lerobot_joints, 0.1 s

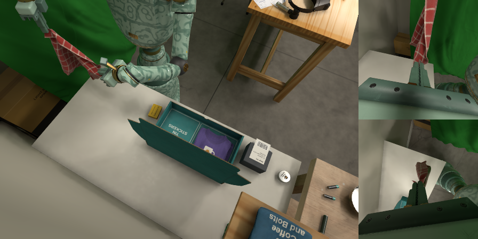R joints 128 30 -104 94 149 -109 -25, 470 -138 1270, 11 -1 -99, -86 -51 -9, 2. L joints 38 16 -14 101 120 -113 -9, 464 63 1121, 0 -88 -48, -100 0 0, 2. Torso joints 416. Base. Camera 792 599 1864, -36 -17 -92, -46 89 2
{"right_j1.pos": 128.2, "right_j2.pos": 29.9, "right_j3.pos": -104.2, "right_j4.pos": 93.6, "right_j5.pos": 148.6, "right_j6.pos": -108.9, "right_j7.pos": -25.2, "right_grip.pos": 2, "left_j1.pos": 37.5, "left_j2.pos": 16.2, "left_j3.pos": -14.3, "left_j4.pos": 101.0, "left_j5.pos": 119.9, "left_j6.pos": -113.4, "left_j7.pos": -9.2, "left_grip.pos": 2, "t1.pos": 416.1, "forward.pos": 0.0, "left.pos": 0.0, "turn_left.pos": 0.0}

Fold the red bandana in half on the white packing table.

{"right_j1.pos": 128.3, "right_j2.pos": 29.2, "right_j3.pos": -106.1, "right_j4.pos": 92.2, "right_j5.pos": 149.1, "right_j6.pos": -108.1, "right_j7.pos": -21.0, "right_grip.pos": 2, "left_j1.pos": 44.2, "left_j2.pos": 19.7, "left_j3.pos": -19.2, "left_j4.pos": 100.8, "left_j5.pos": 121.5, "left_j6.pos": -116.8, "left_j7.pos": -2.4, "left_grip.pos": 0, "t1.pos": 415.1, "forward.pos": 0.0, "left.pos": 0.0, "turn_left.pos": 0.0}
